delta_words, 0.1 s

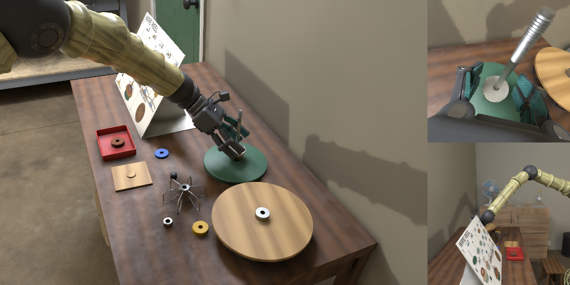R 94 619 826, 74 64 -18, -24 0 -97, 70. Camera 697, 2 60 80, 100 -4 0

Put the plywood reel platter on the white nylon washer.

R up 21
